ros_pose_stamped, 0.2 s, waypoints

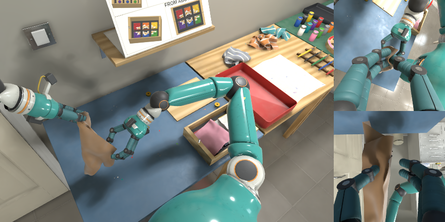R 424 57 173, -6 87 -48, -100 -7 0, 38, tips 0 -28 145, 12 27 147, -12 27 147. L 467 109 350, -1 -61 -79, -87 -39 31, 0, tips 0 6 146, 12 -5 147, -12 -3 147. Base. Camera 22 136 862, 50 -38 -78, -57 -82 3
right_pose: {position: {x: 0.4243, y: 0.0575, z: 0.1731}, orientation: {x: -0.630, y: 0.587, z: 0.373, w: 0.347}}
right_gripper: {position: 0.0377}
right_thumb: {thumb_x: 0.0000, thumb_y: -0.0280, thumb_z: 0.1455}
right_index: {index_x: 0.0115, index_y: 0.0269, index_z: 0.1467}
right_middle: {middle_x: -0.0115, middle_y: 0.0266, middle_z: 0.1468}
left_pose: {position: {x: 0.4666, y: 0.1090, z: 0.3495}, orientation: {x: 0.819, y: -0.477, z: 0.155, w: 0.280}}
left_gripper: {position: 0.0000}
left_thumb: {thumb_x: 0.0000, thumb_y: 0.0057, thumb_z: 0.1459}
left_index: {index_x: 0.0115, index_y: -0.0049, index_z: 0.1465}
left_middle: {middle_x: -0.0115, middle_y: -0.0029, middle_z: 0.1470}
base: {forward: 0.0000, left: 0.0000, turn_left: 0.000}

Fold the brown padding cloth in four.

right_pose: {position: {x: 0.4243, y: 0.0574, z: 0.1731}, orientation: {x: -0.630, y: 0.587, z: 0.373, w: 0.347}}
right_gripper: {position: 0.0378}
right_thumb: {thumb_x: 0.0000, thumb_y: -0.0281, thumb_z: 0.1454}
right_index: {index_x: 0.0115, index_y: 0.0270, index_z: 0.1467}
right_middle: {middle_x: -0.0115, middle_y: 0.0266, middle_z: 0.1467}
left_pose: {position: {x: 0.4666, y: 0.1090, z: 0.3496}, orientation: {x: 0.818, y: -0.477, z: 0.155, w: 0.280}}
left_thumb: {thumb_x: 0.0000, thumb_y: -0.0204, thumb_z: 0.1295}
left_index: {index_x: 0.0115, index_y: 0.0143, index_z: 0.1359}
left_middle: {middle_x: -0.0115, middle_y: 0.0170, middle_z: 0.1362}
base: {forward: 0.0000, left: 0.0001, turn_left: 0.000}
